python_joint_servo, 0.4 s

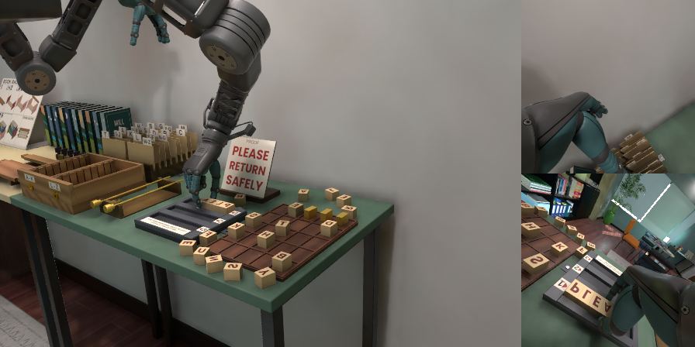R joints 39 41 -84 86 -100 86 45, 301 -222 838, -1 1 -100, -100 1 1, 19, tips 15 23 124, 16 71 125, 6 44 67, -10 41 60. L joints 25 13 -28 132 6 -114 33, 458 116 1211, 0 0 -100, -100 0 0, 96, tips 15 12 123, 21 -106 124, 4 -106 125, -13 -107 122. Torso joints 548. Camera -414 -1000 1235, 73 61 -31, 63 -78 -6
right.servo_j([0.680, 0.711, -1.464, 1.506, -1.741, 1.502, 0.792])
right.gripper.move(0.019)
right.move_thumb(0.015, 0.023, 0.124)
right.move_index(0.016, 0.071, 0.125)
right.move_middle(0.006, 0.044, 0.067)
right.move_ring(-0.010, 0.041, 0.060)
left.servo_j([0.433, 0.233, -0.488, 2.295, 0.111, -1.995, 0.573])
left.gripper.move(0.096)
left.move_thumb(0.015, 0.012, 0.123)
left.move_index(0.021, -0.106, 0.124)
left.move_middle(0.004, -0.106, 0.125)
left.move_ring(-0.013, -0.107, 0.122)
torso.move(0.548)

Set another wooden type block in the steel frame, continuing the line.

right.servo_j([0.688, 0.771, -1.450, 1.599, -1.729, 1.520, 0.850])
right.gripper.move(0.023)
right.move_thumb(0.015, 0.020, 0.125)
right.move_index(0.015, 0.074, 0.125)
right.move_middle(0.006, 0.044, 0.072)
right.move_ring(-0.010, 0.040, 0.064)
